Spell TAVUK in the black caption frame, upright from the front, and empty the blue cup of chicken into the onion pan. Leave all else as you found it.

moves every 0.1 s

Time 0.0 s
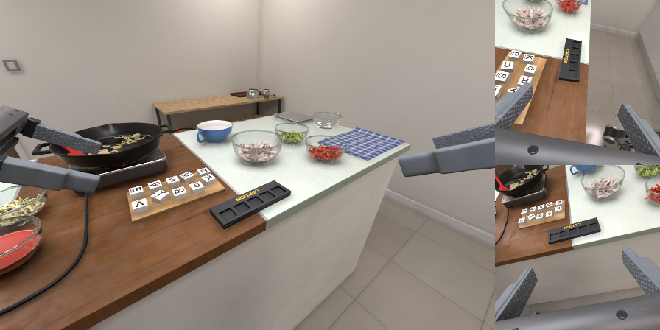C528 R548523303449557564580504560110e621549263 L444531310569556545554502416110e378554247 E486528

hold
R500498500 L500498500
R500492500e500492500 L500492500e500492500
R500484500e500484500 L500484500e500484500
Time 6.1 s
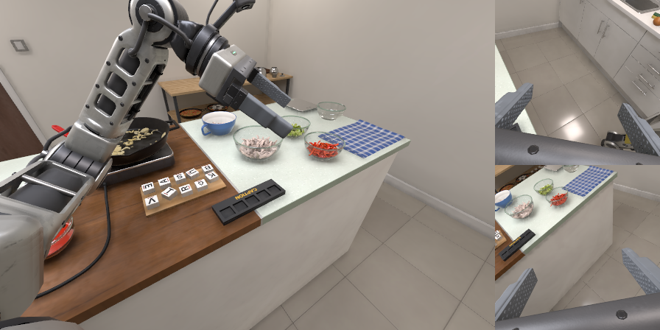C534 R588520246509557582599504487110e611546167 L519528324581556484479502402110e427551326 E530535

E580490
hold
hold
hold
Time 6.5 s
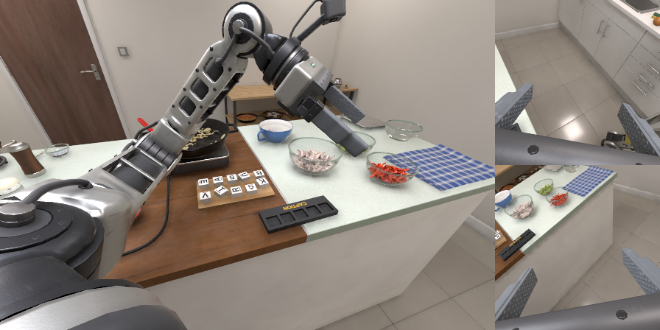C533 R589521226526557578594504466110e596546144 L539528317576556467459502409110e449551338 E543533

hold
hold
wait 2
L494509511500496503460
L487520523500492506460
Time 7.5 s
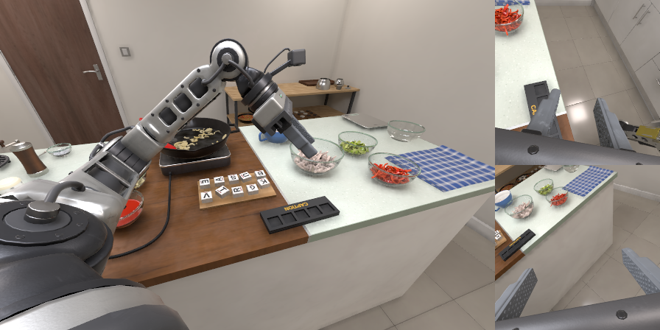C533 R589521226526557578594504466110e596546143 L527547339570570486485495401044e433552334 E543533

L471544550499483513500
L470544550499482513500
L470544549500482513500
L470543549500482513500
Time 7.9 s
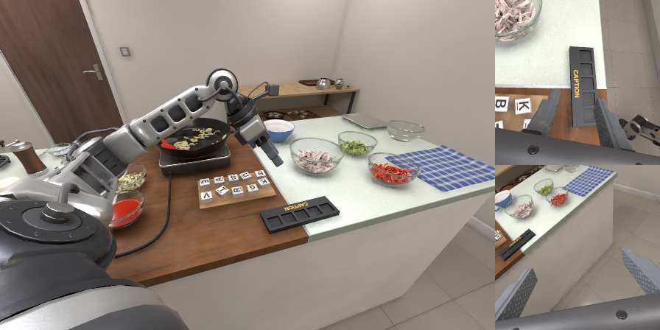C533 R589521226526557578594504466110e596546143 L514566360558582501511493401044e424550330 E543533

L470543549500482513500
L470543549500482513500
L470542548500483513500
L472540544499484512500
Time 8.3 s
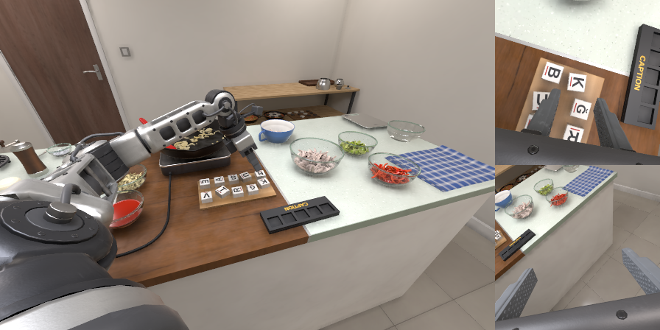C533 R589521226526557578594504466110e595546143 L501584380540591513537497407044e424552330 E543533

L477532535500487510500
L484522525500490507500
L493510513
L498503505
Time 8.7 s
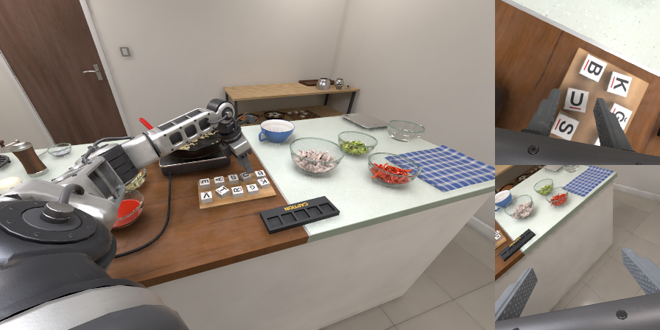C533 R589521226526557578594504466110e595546143 L495592389530594516548499412044e427554331 E543533

L501500500501500501500
hold
L501499500500500500500
hold
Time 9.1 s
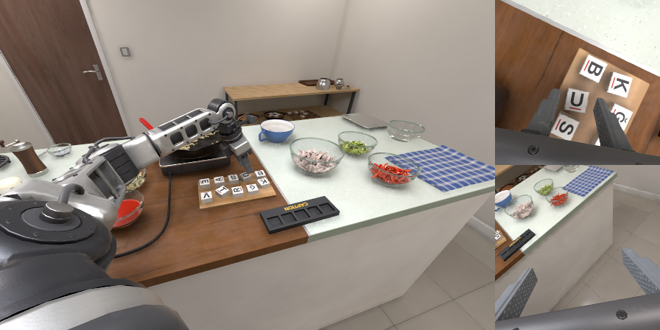C533 R589521226526557578594504466110e595546143 L495592389530594516548500412044e427554331 E543533

hold
L500507498500499500500
L500513498
L499515498
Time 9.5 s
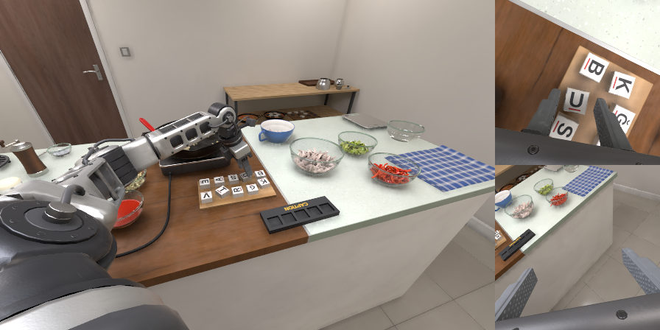C533 R589521226526557578594504466110e595546143 L495596389530594517549500413044e427554331 E543533

L499513499
L500512500
L500511500500499500500
hold
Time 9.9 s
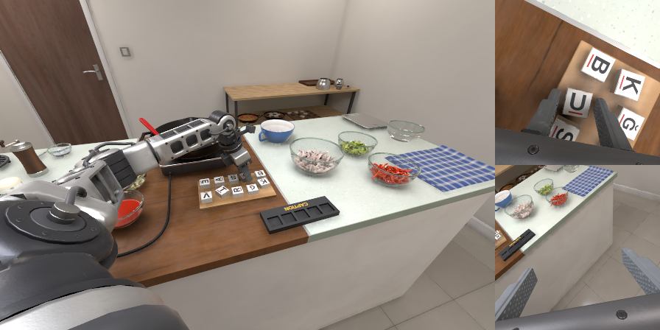C533 R589521226526557578594504466110e595546143 L495601389529594517550500413044e426556330 E543533

hold
L500500500
L500500500500500500480
hold
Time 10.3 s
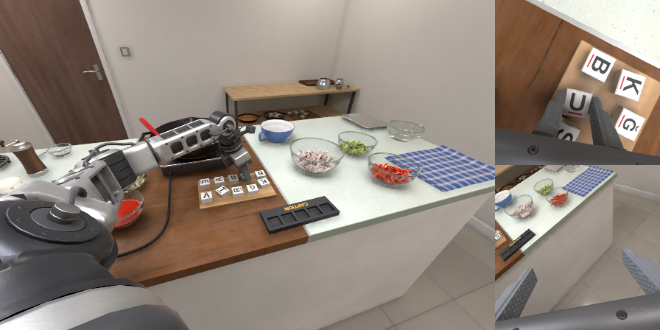C533 R589521226526557578594504466110e595546143 L495601389530594517550500413031e426556330 E543533

hold
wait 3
L500489500
L501478499500502500500
L505473492501509502500
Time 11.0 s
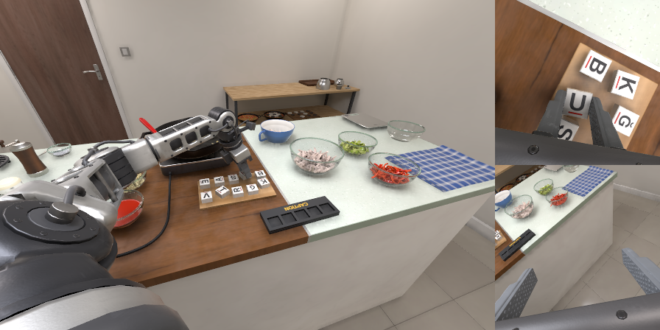C533 R589521226526557578594504466110e595546143 L495596388530594517549500413031e427555331 E543533

L510477483503518505500
L518486473504529508500
L524494466504538509500
L527499461503544509500
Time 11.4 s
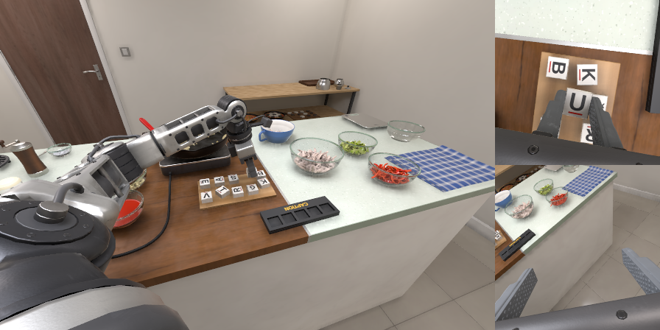C533 R589521226526557578594504466110e595546143 L502590378525596511511508401031e430554333 E543533

L527500459502546507500
L528501458500547504500
L527501458497546502500
L526500459494545500500
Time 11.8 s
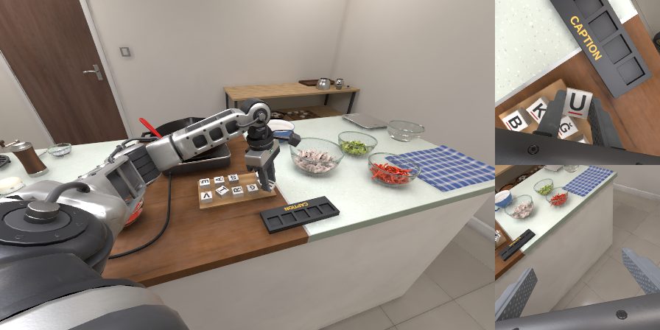C533 R589521226526557578594504466110e595546143 L514590360520598495445507417031e439556335 E543533

L525500460491543499500
L522502465490538498500
L517506471490531498500e523501503
L511513480493521499500e514501501
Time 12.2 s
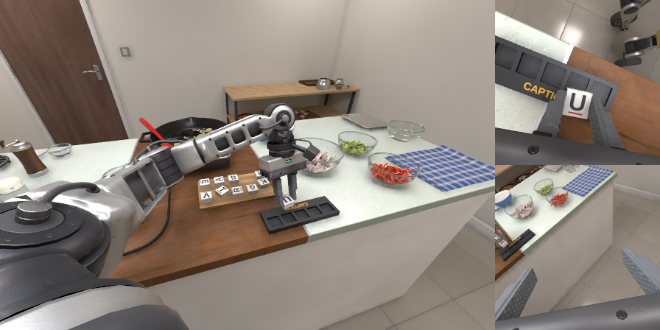C533 R589521226526557578594504466110e595546143 L523591346513595472409501458031e450557337 E543533

L506517489496512499500
L502513496
hold
L500500500
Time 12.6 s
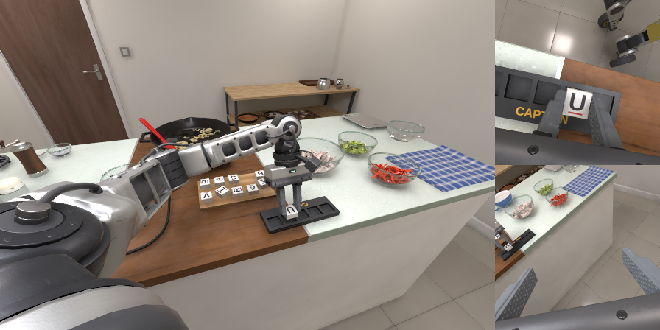C533 R589521226526557578594504466110e595546143 L525596343511594467405500468031e452559336 E543533

hold
L500501500500500500500
L500505501
L501509501
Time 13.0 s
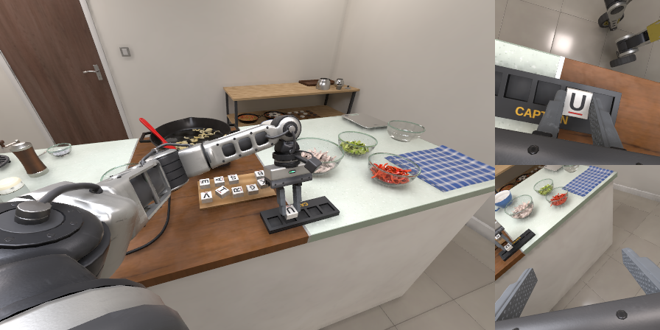C533 R589521226526557578594504466110e595546143 L525596343511594468405500468031e452559336 E543533

L501509501
L500508500
L500507500
L500506500
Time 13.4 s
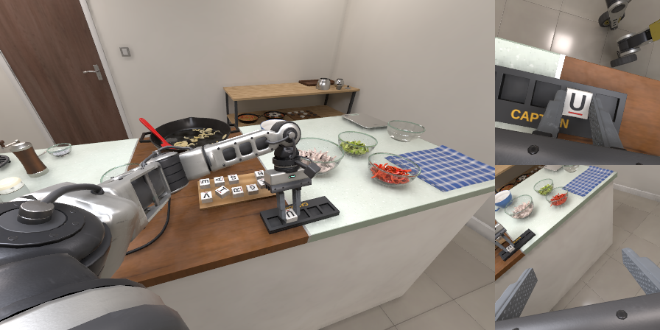C533 R589521226526557578594504466110e595546143 L525600343511594467405500468031e452560336 E543533

L500504500
hold
L500500500
hold
L500500500500500500510
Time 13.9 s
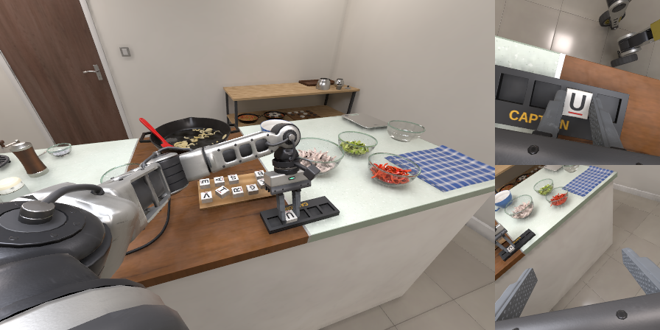C533 R589521226526557578594504466110e595546143 L525601343511594468405500468031e452561336 E543533

L500500500500500500509
hold
hold
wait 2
L500489500500500500497
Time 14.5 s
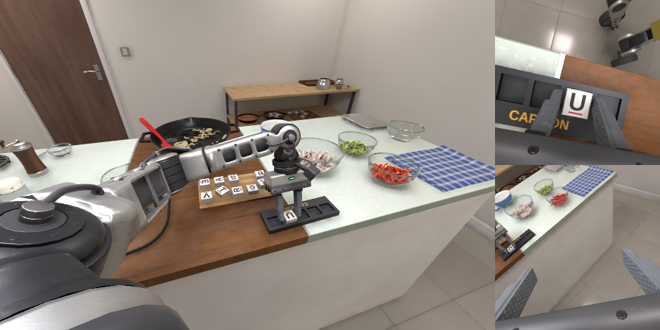C533 R589521226526557578594504466110e595546143 L525601343511594468405500468040e452561336 E543533

L500478501
L499470506502494500500
L496470511504486501500
L493479519506476501500
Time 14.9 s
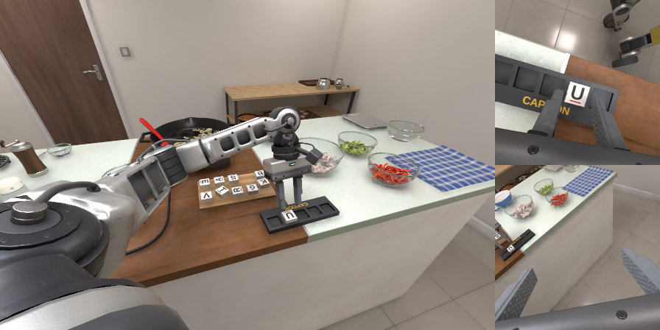C533 R589521226526557578594504466110e595546143 L524590345513595471409501459037e451556337 E543533

L491490526508467501500
L489497532508460500500
L487500534507457499500
L486500534504456498500
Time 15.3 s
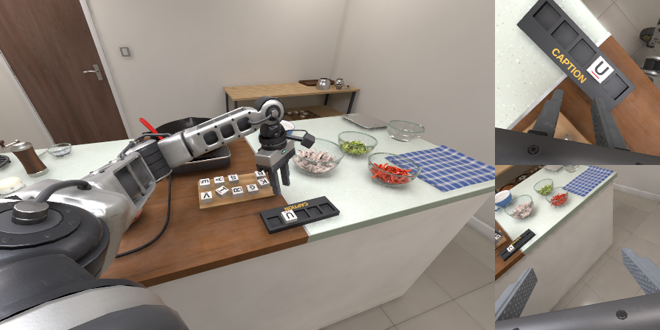C533 R589521226526557578594504466110e595546143 L520588358523597492444507418037e442554336 E543533

L487500534501456495500
L487500535498456493500
L487500534496457491500
L488502530495461490500
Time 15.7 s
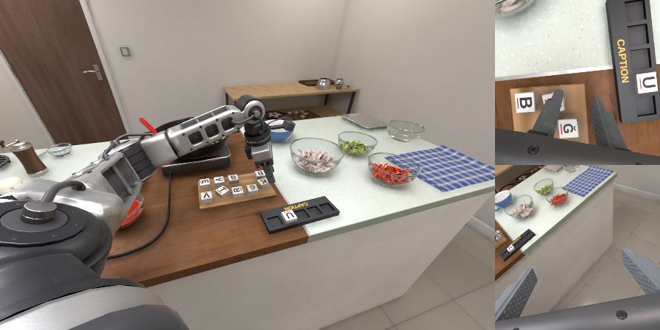C533 R589521226526557578594504466110e595546143 L514587372532594508505507400037e435553334 E543533

L490505525496467491500
L493513517497478494500
L496518510499488496500
L498513504
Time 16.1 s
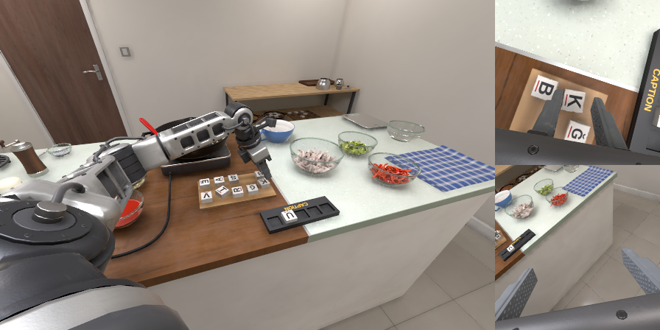C533 R589521226526557578594504466110e595546143 L511592380537592516539500408037e431554333 E543533

hold
L501500499500500500500
hold
hold
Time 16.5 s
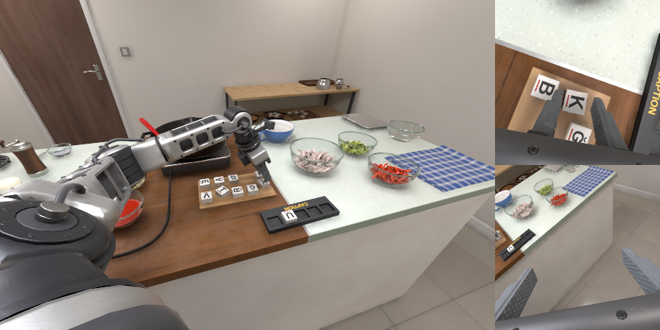C533 R589521226526557578594504466110e595546143 L511593380537591517540500409037e430555332 E543533

L500508500
L499515499
L499518499
L500514500
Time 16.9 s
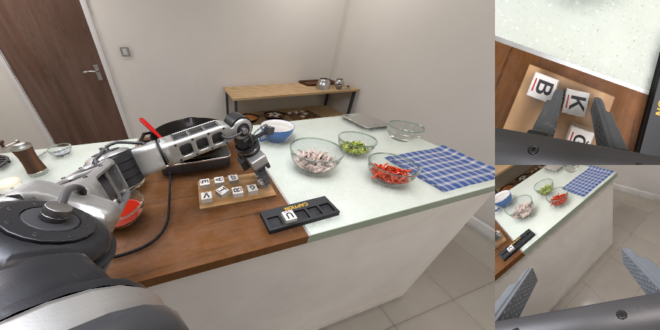C533 R589521226526557578594504466110e595546143 L510598380537591517540500408037e430556332 E543533

L500508500
L500503500
hold
L500500500499500500487
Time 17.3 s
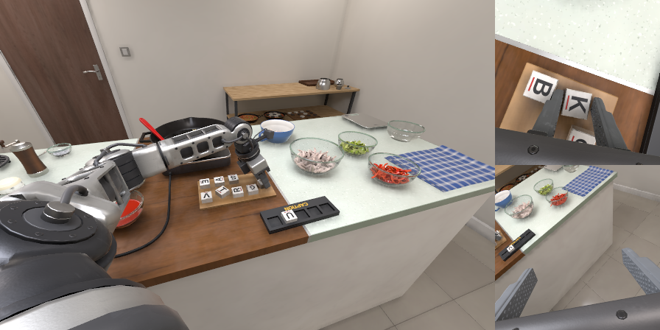C533 R589521226526557578594504466110e595546143 L510600380537591517540500408037e430557331 E543533

hold
L500499500500500500500
hold
hold
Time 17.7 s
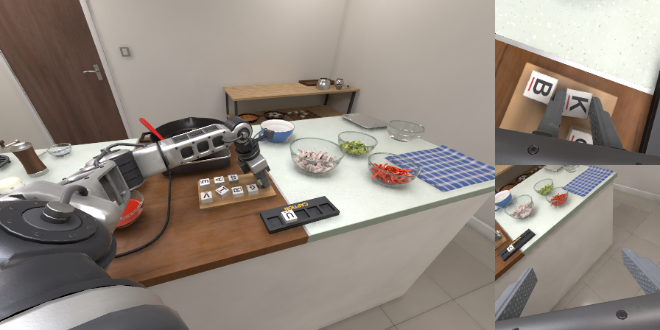C533 R589521226526557578594504466110e595546143 L510600380537591516540500408031e430557332 E543533

hold
L500489500500500500504
L501478497
L502472484501501501500
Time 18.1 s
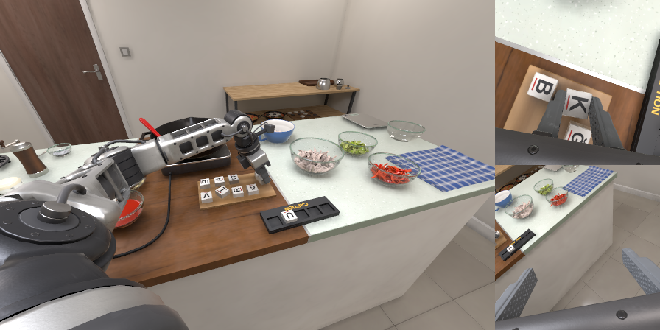C533 R589521226526557578594504466110e595546143 L511594379537591516540500408031e430555332 E543533

L504476468502502502500
L506485451503503502500
L508495438501504501500
L508502433499505500500
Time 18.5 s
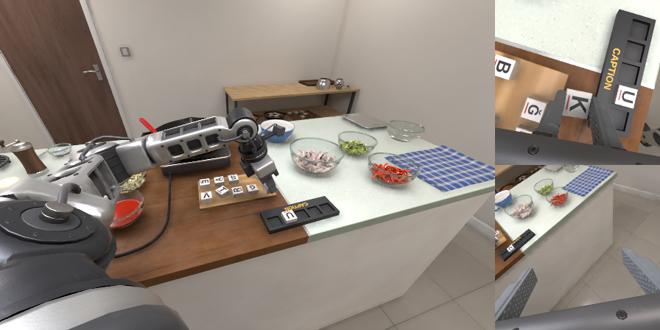C533 R589521226526557578594504466110e595546143 L514589357536592518536504407031e425552331 E543533

L508505437497505499500
L506514456497503499500
L503520476497502499500
L501516491
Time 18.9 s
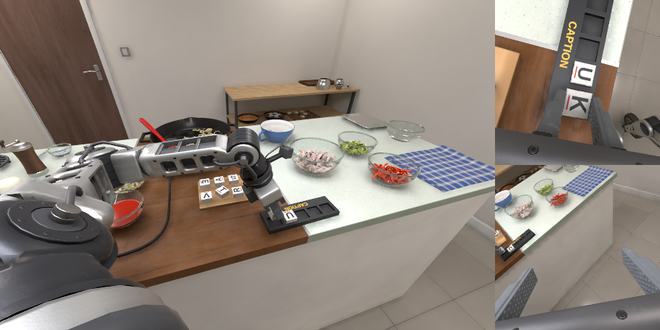C533 R589521226526557578594504466110e595546143 L516595341538592513532500405031e423554329 E543533

L500506498
hold
hold
L501505500
L501509500501499499500
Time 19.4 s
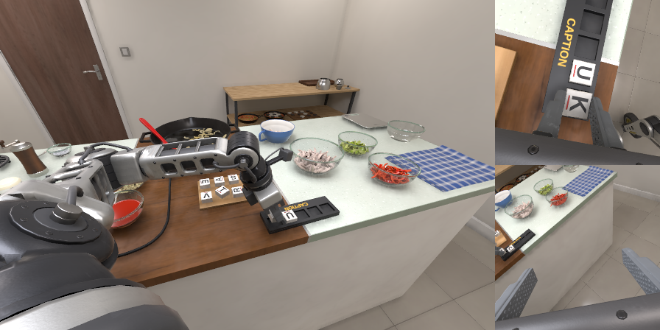C533 R589521226526557578594504466110e595546143 L516596341538592513532500405031e423555329 E543533

L501510500
L500508500
L500507501
L500506501
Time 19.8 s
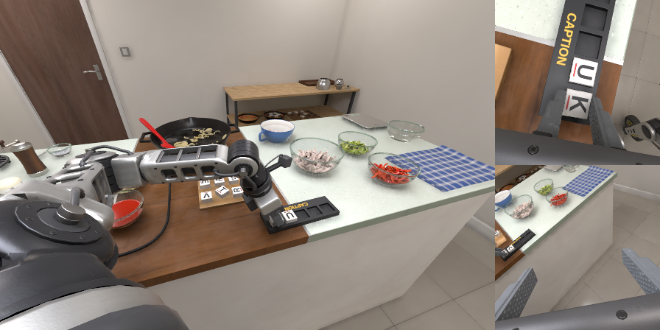C533 R589521226526557578594504466110e595546143 L516600341539591514532500405031e423556328 E543533

L500505500
hold
hold
hold
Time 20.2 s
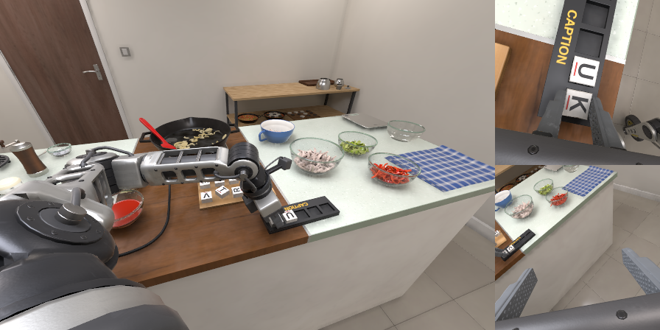C533 R589521226526557578594504466110e595547143 L516601341539591514532500405031e423556328 E543533

L501499500500500500510
L501499500500500500509
L500500500
hold
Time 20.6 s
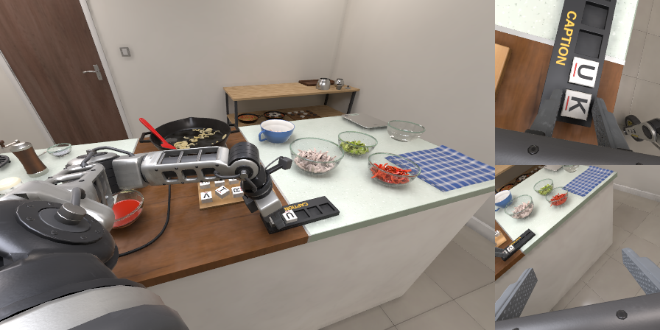C533 R589521226526557578594504466110e595546143 L516601341539591514532500405040e423556328 E543533

hold
hold
L500490500
L499479501500500500504
L495469503
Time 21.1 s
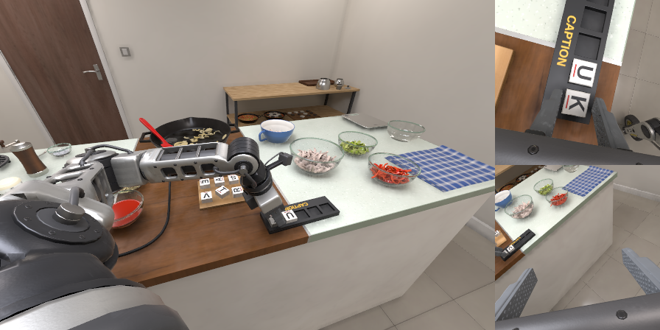C533 R589521226526557578594504466110e595546143 L516597341539591514532500405044e423555329 E543533

L488466506501501501500
L471474513502501504500
L455486521503501505500
L446495525503501505500
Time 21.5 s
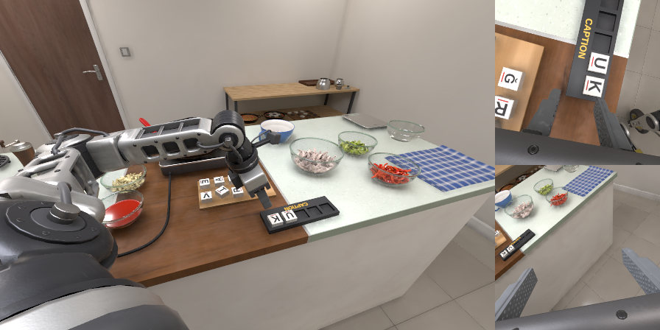C533 R589521226526557578594504466110e595546143 L504586346535592516531504405044e414544326 E543533

L444499525502501505500
L444500524499502503500
L445501524497503501500
L447503524496503500500
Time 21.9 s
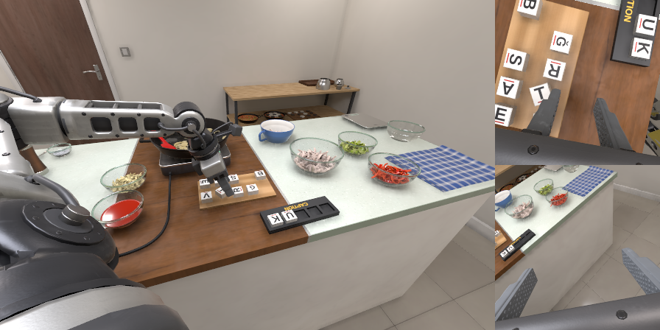C533 R589521226526557578594504466110e595547143 L481586356531594514528505404044e401522314 E543533

L453506521495503499500
L469513513496502499500
L485518506
L495513502
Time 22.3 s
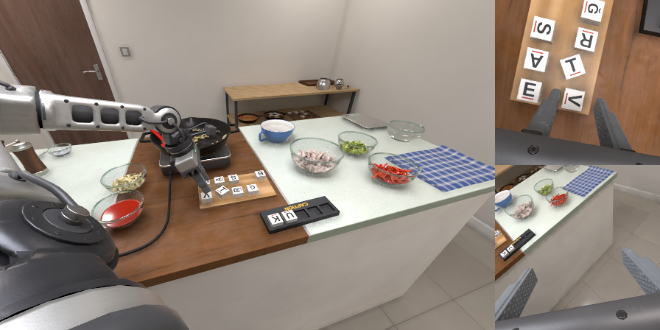C533 R589521226526557578594504466110e595547143 L467591362533594509526500403044e399517309 E543533

L499505500
hold
hold
L500507500
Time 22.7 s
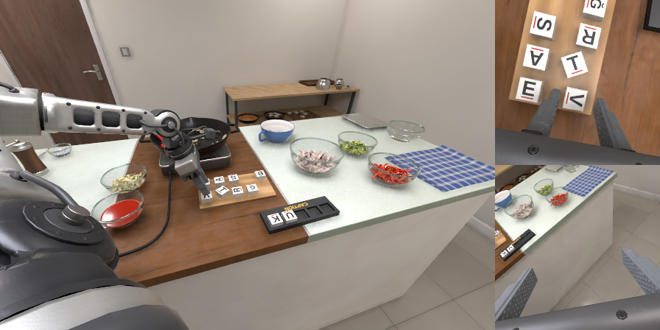C533 R589521226526557578594504466110e595546143 L466592363533594509526500403044e399517310 E543533

L500513500
L500516500
L499514499
L499512500500501499500
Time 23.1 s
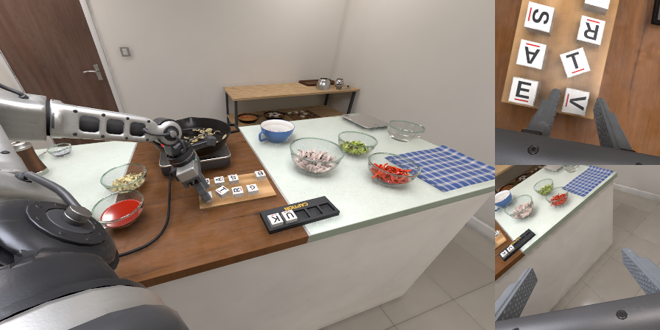C533 R589521226526557578594504466110e595546143 L466598362533594509526500403044e400519311 E543533

L500510500
L500506500500500500500
hold
hold
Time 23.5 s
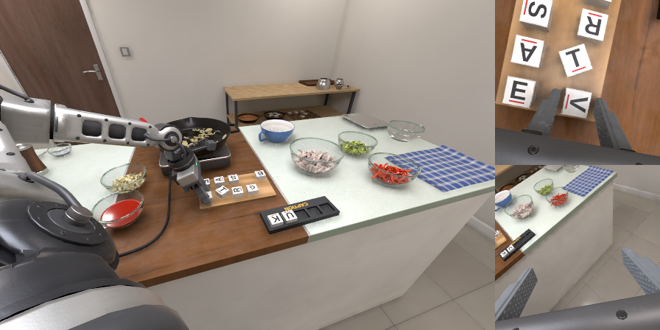C533 R589521226526557578594504466110e595546143 L466601362533594508525500403044e400520312 E543533

L500500500500500500480
hold
hold
hold
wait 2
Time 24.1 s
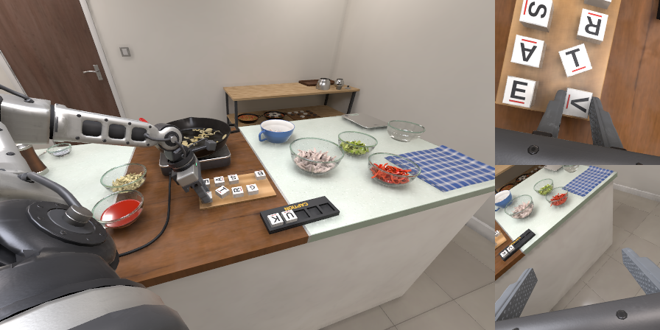C533 R589521226526557578594504466110e595546143 L466601362533594508525500403031e400520312 E543533

L500490500500500500504
L502480500
L511474498501499501500e498499497
L523476496502499502500e500507503
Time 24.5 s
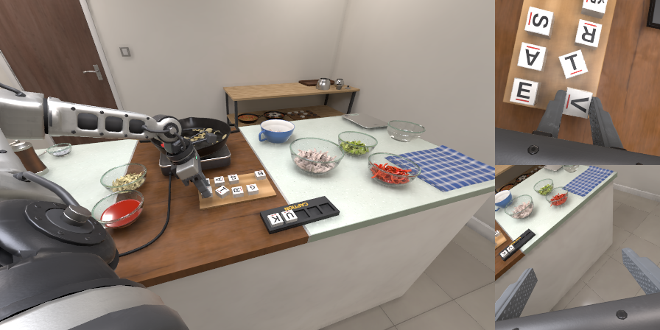C533 R589521226526557578594504466110e596546143 L468594362533594509526500403031e400518311 E543533

L539484492504498503500e508519515
L551493489505497503500e515537525
L558499488505497502500
L560499488
